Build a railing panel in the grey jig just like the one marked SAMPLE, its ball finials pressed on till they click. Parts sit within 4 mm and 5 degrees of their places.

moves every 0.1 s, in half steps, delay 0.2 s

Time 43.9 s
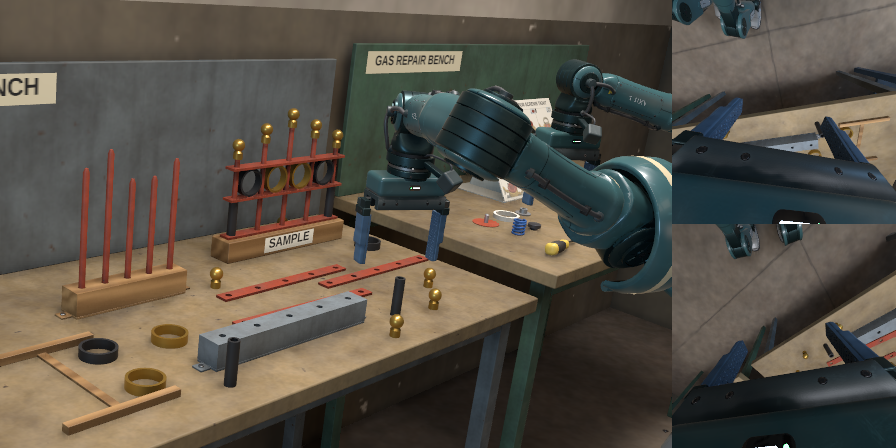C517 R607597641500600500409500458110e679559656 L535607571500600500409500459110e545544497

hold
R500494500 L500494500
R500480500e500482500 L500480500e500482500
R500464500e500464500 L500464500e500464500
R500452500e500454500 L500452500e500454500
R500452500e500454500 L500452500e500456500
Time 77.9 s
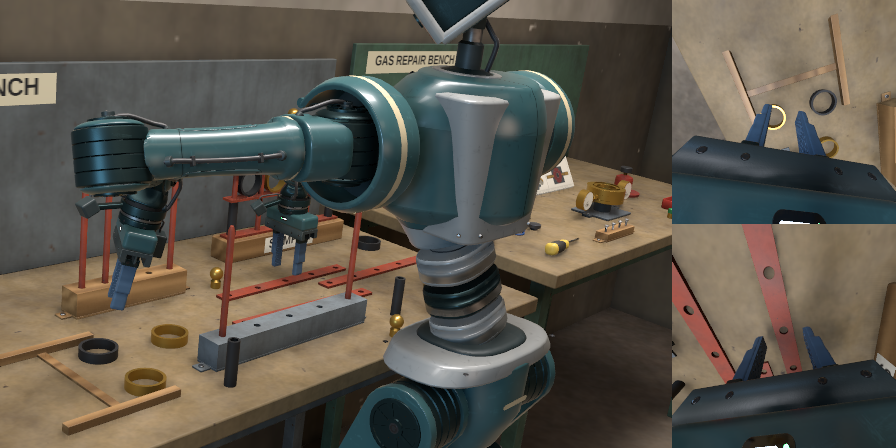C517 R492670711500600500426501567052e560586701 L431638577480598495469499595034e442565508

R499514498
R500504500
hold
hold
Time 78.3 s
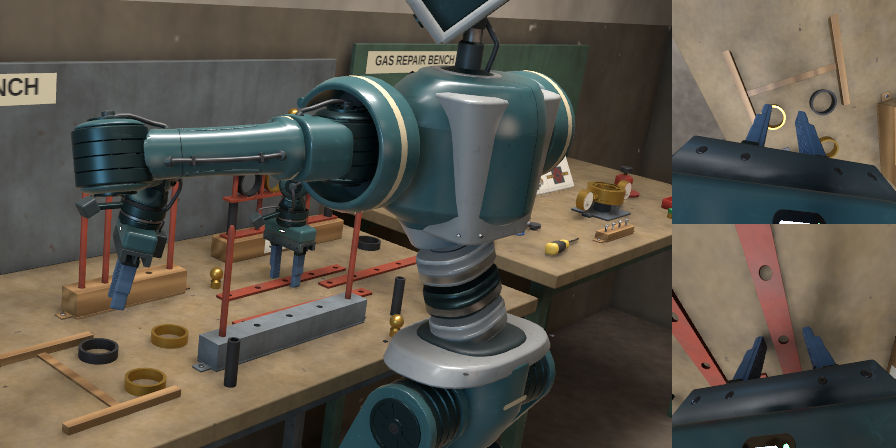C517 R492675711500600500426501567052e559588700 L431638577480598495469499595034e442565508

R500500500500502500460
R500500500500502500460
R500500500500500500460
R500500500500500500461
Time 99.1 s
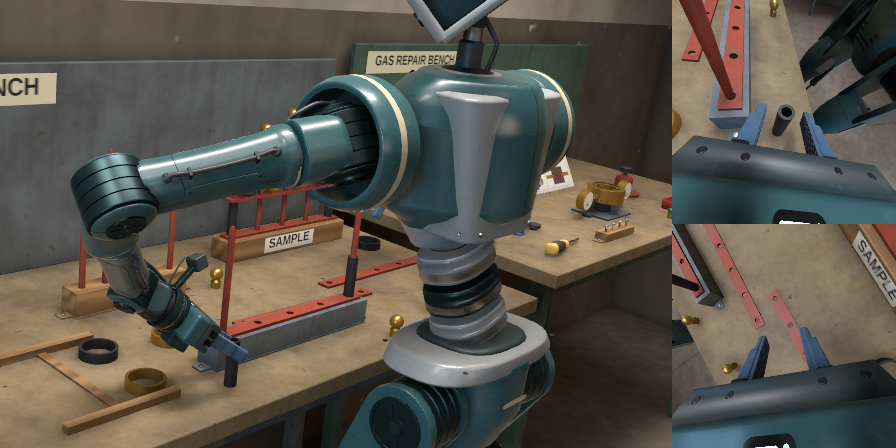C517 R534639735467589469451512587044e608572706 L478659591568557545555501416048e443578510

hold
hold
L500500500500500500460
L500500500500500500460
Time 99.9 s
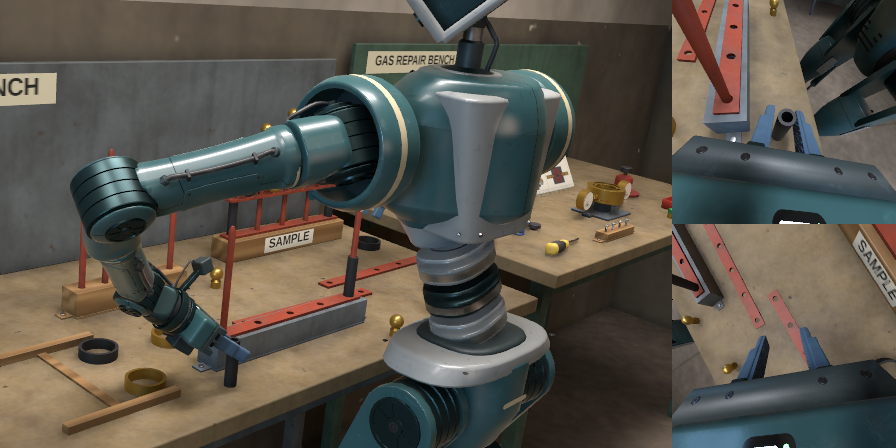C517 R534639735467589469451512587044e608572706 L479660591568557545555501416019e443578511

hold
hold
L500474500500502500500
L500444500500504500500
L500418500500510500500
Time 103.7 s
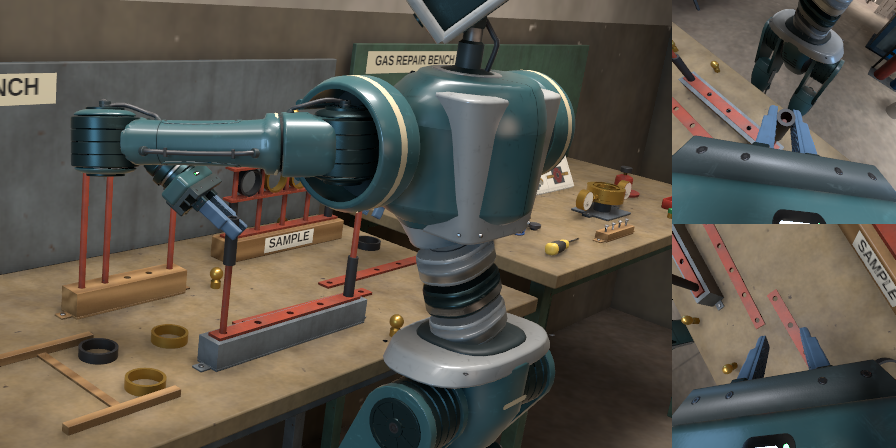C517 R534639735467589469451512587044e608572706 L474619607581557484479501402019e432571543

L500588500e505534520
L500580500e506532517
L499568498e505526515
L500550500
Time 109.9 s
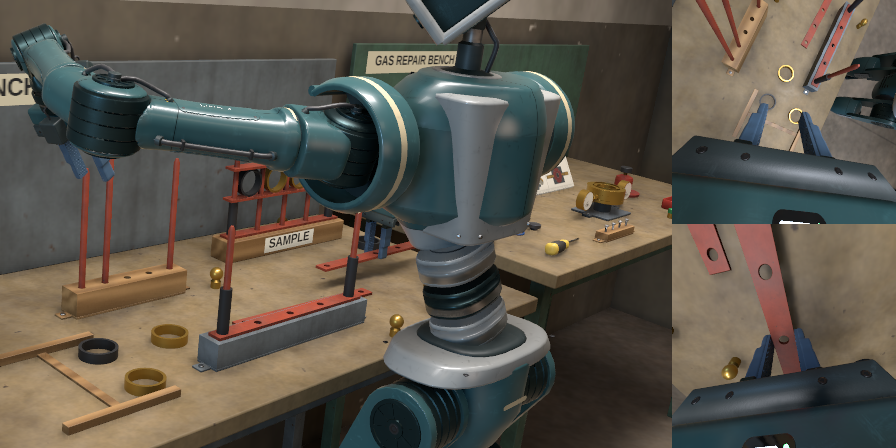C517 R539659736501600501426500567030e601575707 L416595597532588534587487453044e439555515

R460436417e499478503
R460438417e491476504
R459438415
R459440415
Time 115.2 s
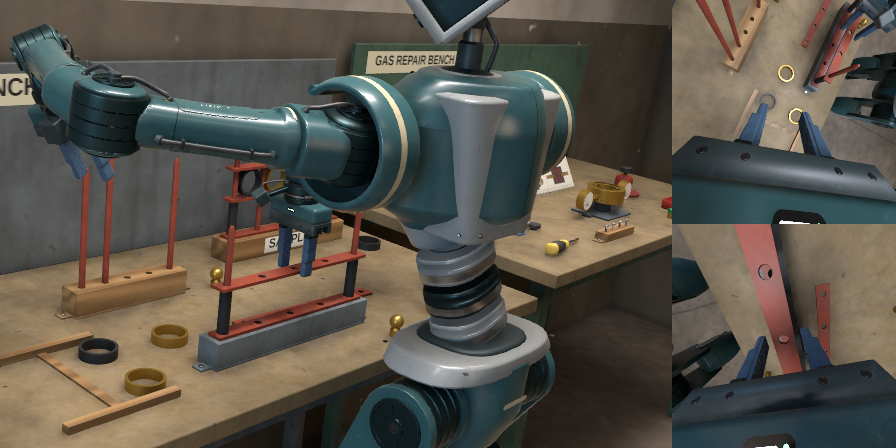C517 R496641637500600500426500567046e543573695 L416595597532588534587487453044e439555515

R501478502
R504454505
R516444519
R533446535
R548452554
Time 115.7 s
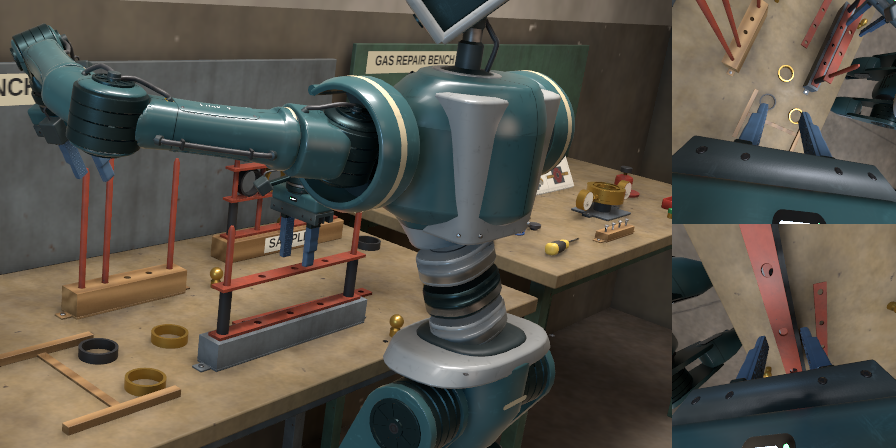C517 R498633639500600500426500567046e545569697 L416595597532588534587487453044e439555515

R555460564
R552468557
R539472544
R520484524
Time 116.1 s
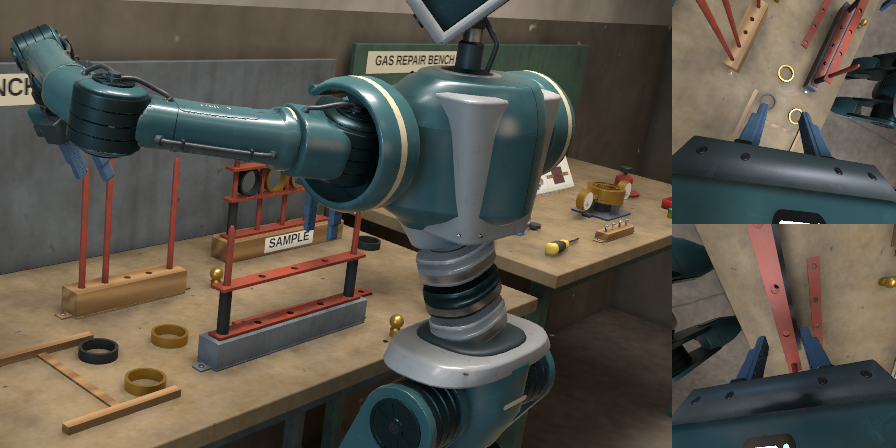C517 R509624651499600500426499567046e560564705 L417595597532588534587487453044e439555516

R507494510
R501500502
hold
hold
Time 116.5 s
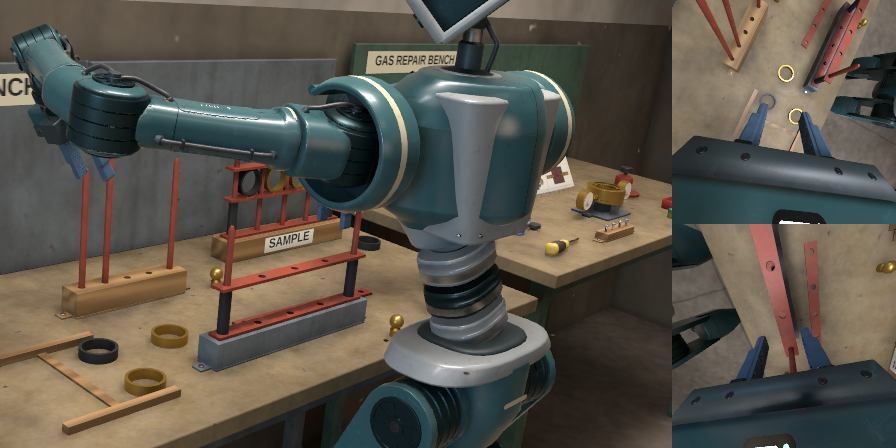C517 R511622654500600500426500567046e565563707 L416595597532588534587487453044e439555515

B500503500
B500509500
B500517500
B500523500
B500528500
B500531501
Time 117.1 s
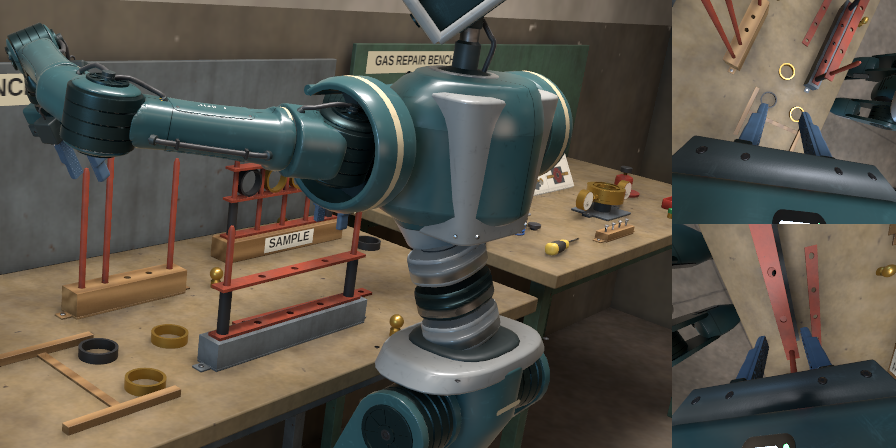C517 R508622650500600500426500567046e561563702 L413595594532588534587487453044e435555511

B500534501
B500535500
B500534500
B500532500
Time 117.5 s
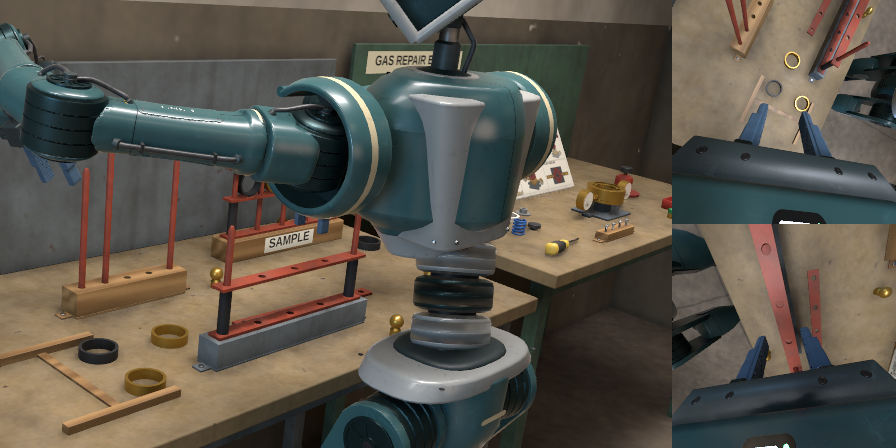C517 R500622642500600500426500567046e553563694 L405595585532588534587487453044e428555503

B500529501
B500525500
B500519500
B500513500
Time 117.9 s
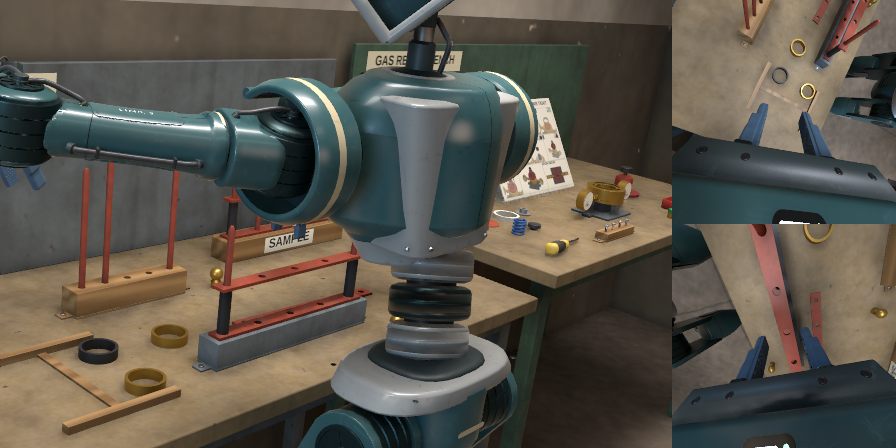C517 R490622630500600500426500567046e542563682 L395595573532588534587487453044e417555491

B500506500
hold
hold
R471490509499508503490
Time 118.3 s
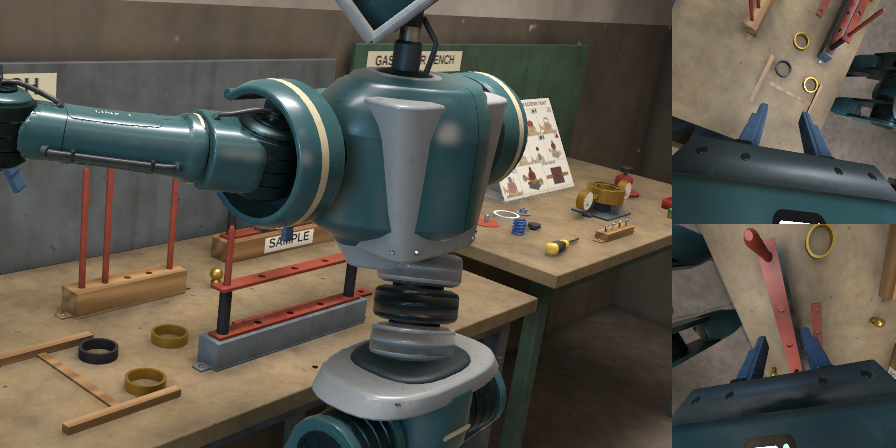C517 R486622626500600501426500567046e540563679 L392595569532588535587487453044e414555488

R440478518499516503500
R416468523498524505500
R407466527497530508500
R401464530497536508500
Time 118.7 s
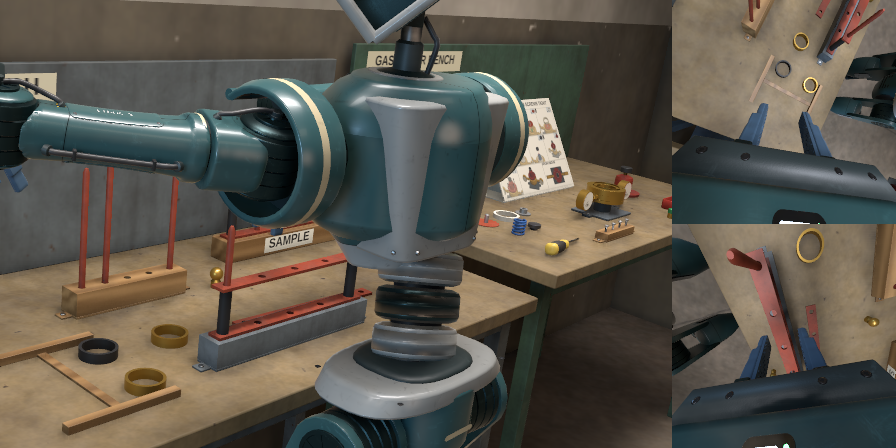C517 R478619629499600500432499573036e535561678 L392595570532588534587487453044e414555488

R401462530497540508500
R398462529498540510500
R398464529499542512500
R399464531497544512500
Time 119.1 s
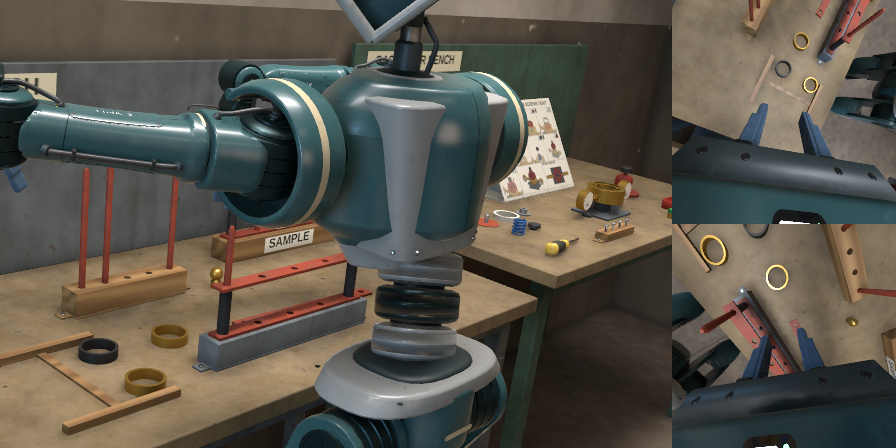C517 R458611636493600499454498589036e525558673 L392595570532588534587487453044e414555488

R399462531497544512500
R399462531498542510500
R399462531498542510500
R399462531499540512500
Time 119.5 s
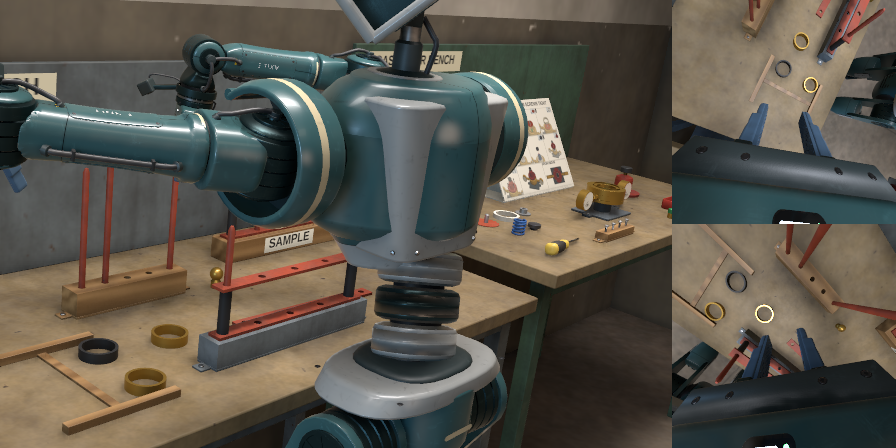C517 R436603643486599500484498599036e513555665 L392595570532588534587487453044e414555488

R401464530499538512500
R415468525498532510500
R432474519499522507500
R460486513502512504500
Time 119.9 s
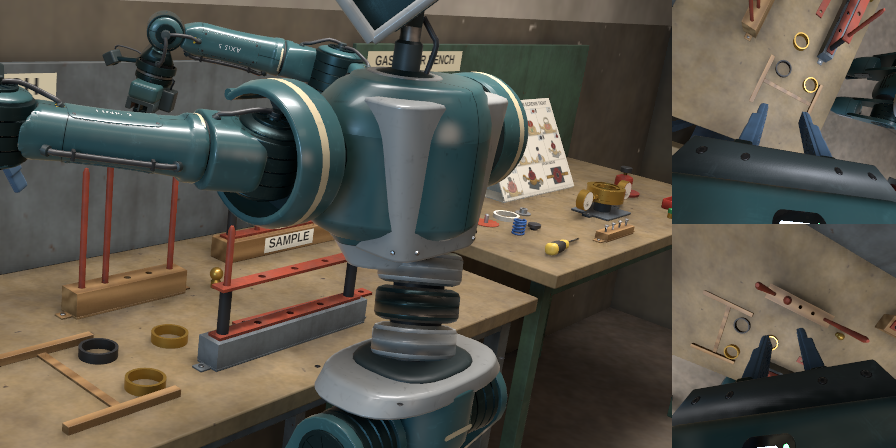C517 R416596650480598503513500599036e500551651 L392595570532588534587487453044e414555488

R481494507501506502500
hold
hold
hold
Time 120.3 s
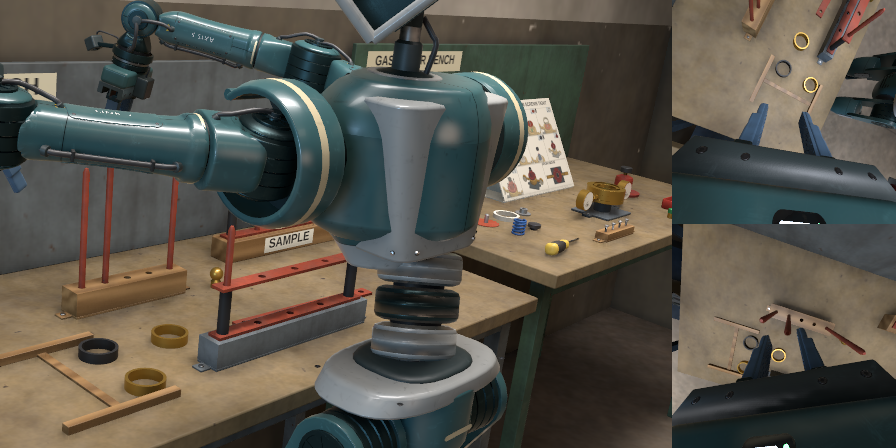C517 R409593652479598504521501598036e494550642 L392595570532588534587487453044e414555488

hold
hold
R501518502501500502500
R502534504
R502544504499500503500
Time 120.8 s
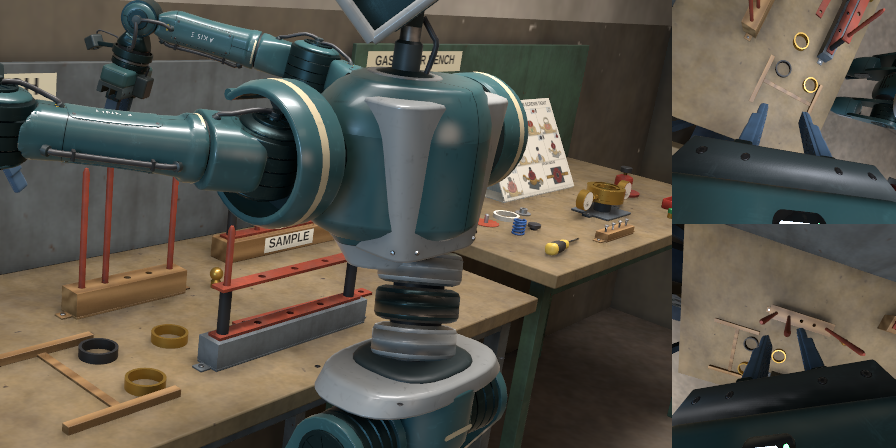C517 R409593652478598504521500598036e495551643 L392595570532588534587487453044e414555488

R501542502
R500534500
R501524502
R500514500
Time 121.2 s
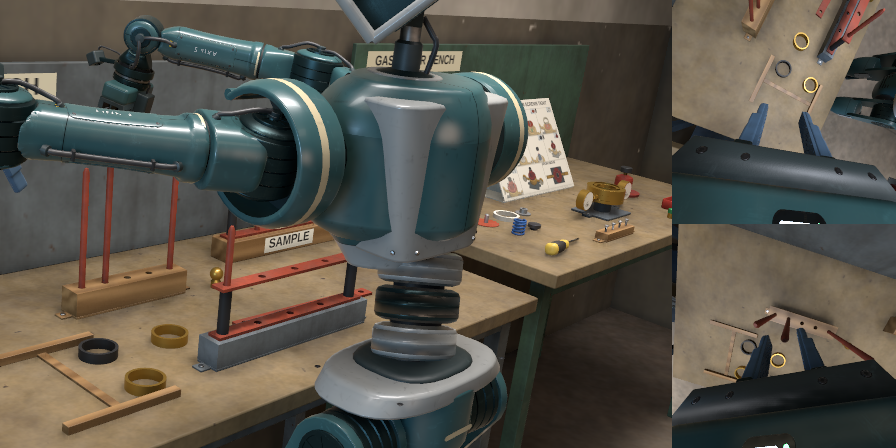C517 R409602653477597504521501598036e497556647 L392595570532588534587487453044e414555488

hold
hold
hold
hold
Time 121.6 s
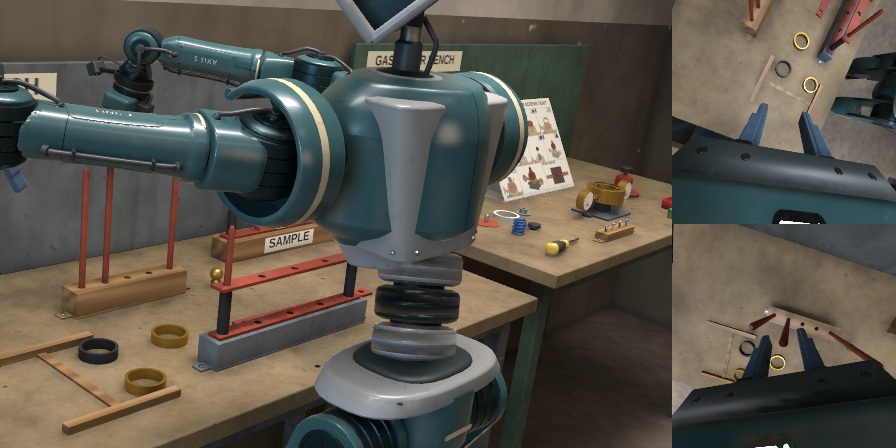C517 R409604653477597504521501598036e497557647 L392595570532588534587487453044e414555488

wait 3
R499498498500500500464
hold
R500500500
hold
hold
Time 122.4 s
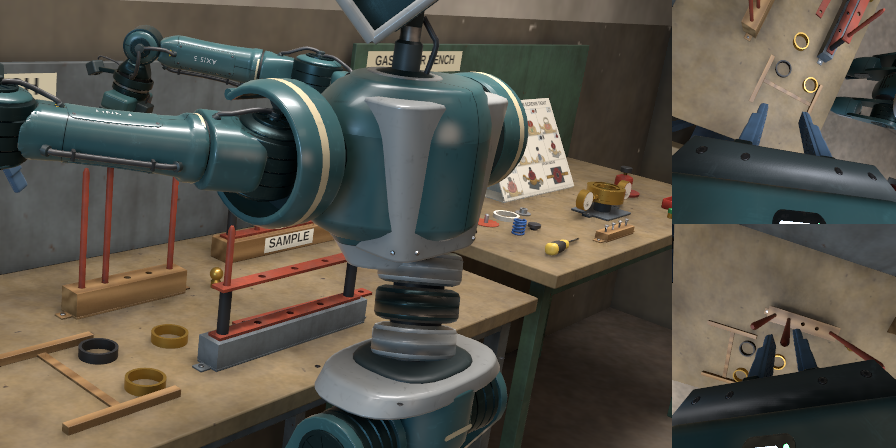C517 R409604652477597504521501598017e497556647 L392595570532588534587487453044e414555488

hold
hold
hold
R500474500
R500450500
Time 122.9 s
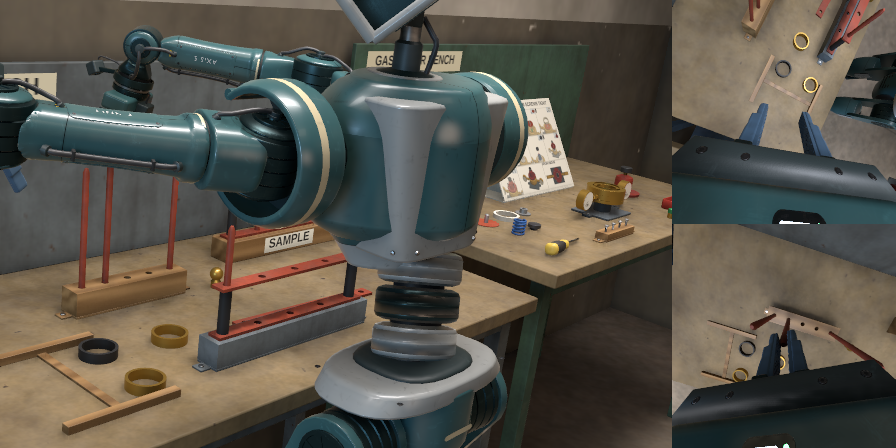C517 R409604653477597504521501598012e497556647 L392595570532588534587487453044e414555488

R499434498
R501436497
R508450494
R519468484
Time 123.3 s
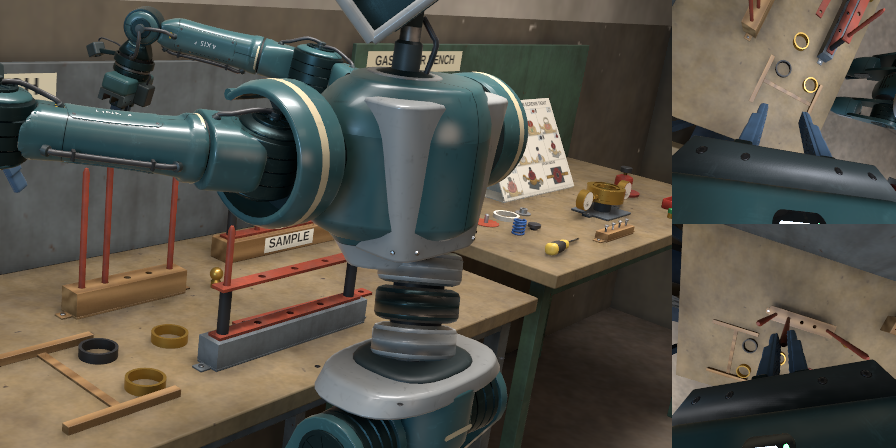C517 R409593653477597504521501598012e496550644 L392595570532588534587487453044e414555488

R538484468
R554492454
R554492454
R543490464
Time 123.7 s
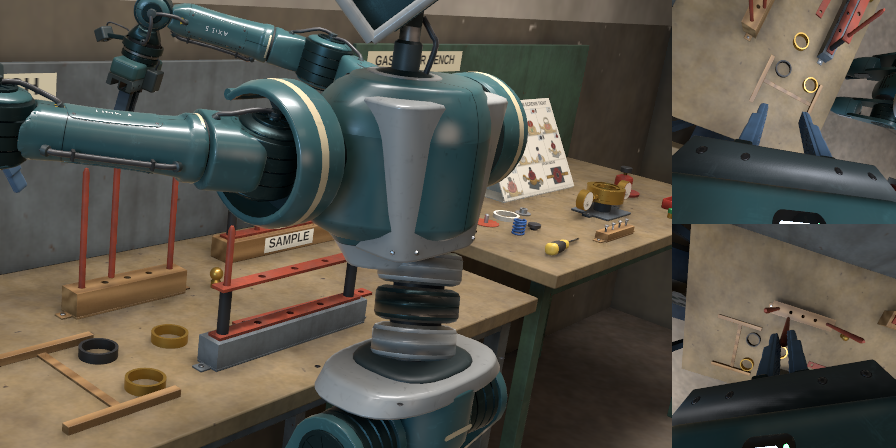C517 R416588646476597505521501598011e502548653 L392595570532588534587487453044e414555488

R525492479
hold
hold
hold
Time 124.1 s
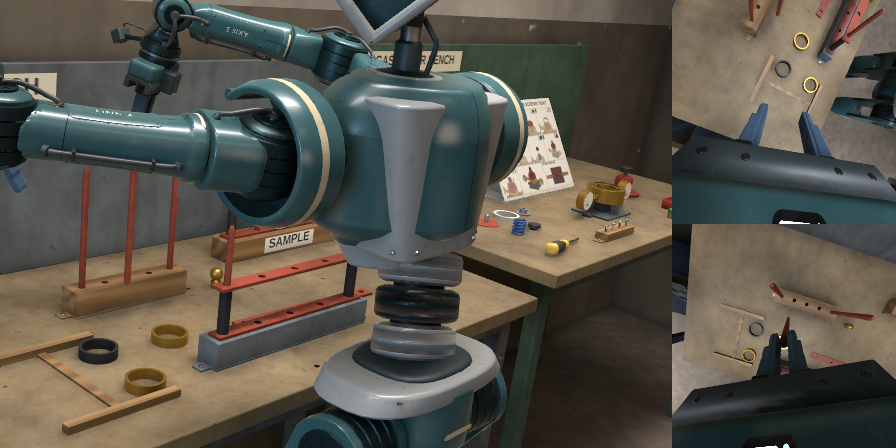C517 R422587641477597504521501598011e506547657 L392595570532588534587487453044e414555488

hold
B498497506
B494491515
B489483526
B485476535
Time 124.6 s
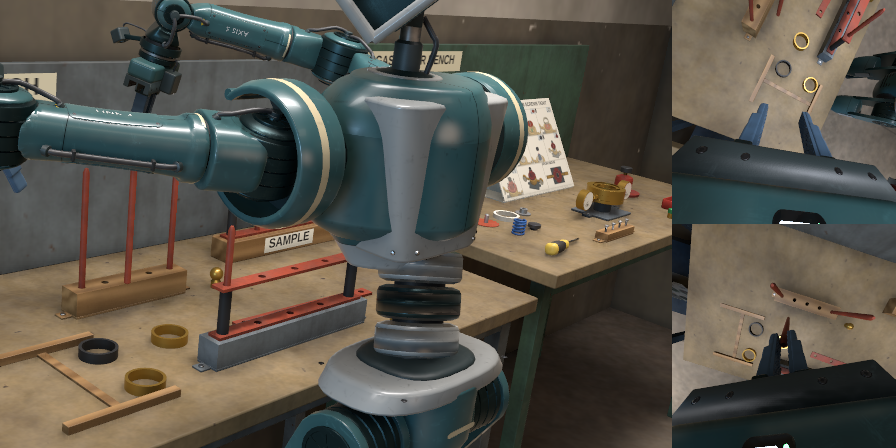C517 R421587640477597504520501598011e506547657 L392595568532588535588487454044e417555486

B482471543
B480467548
B479465552
B479465552
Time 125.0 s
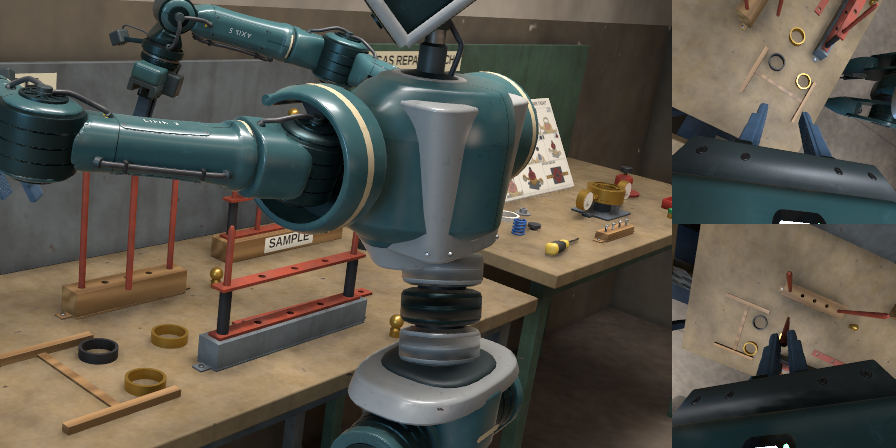C517 R425587631476597501509501600011e507547657 L404595556528588538592487464044e440555477

B479466550
B481469546
B484474540
B488480531
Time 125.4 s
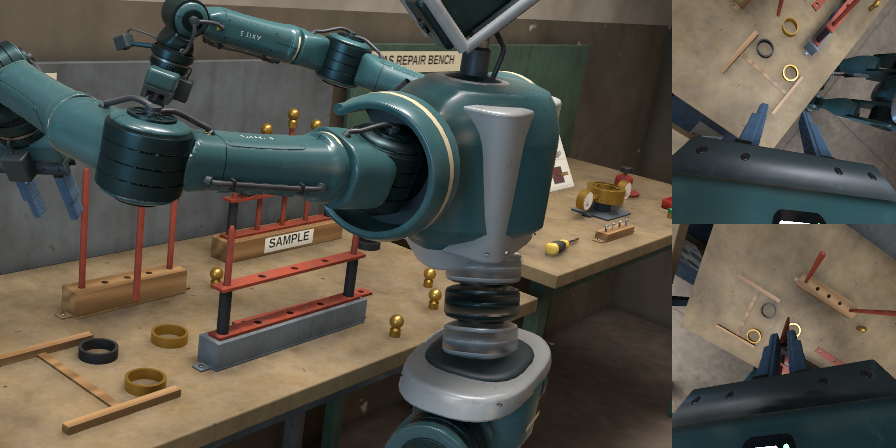C517 R431587619476597498494501600011e508547658 L422595542521588542597487479044e469555469

R497500499 B491486521
B496493511
B497496507
B493492514
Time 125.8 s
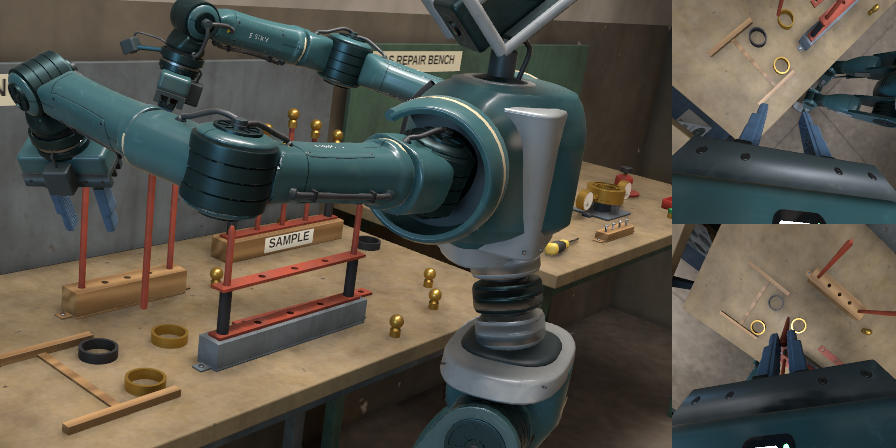C517 R435587613477597496486501599011e508547658 L432595536518588543598487487044e482555467

B486484527
B480476540
B476470549
B473467555
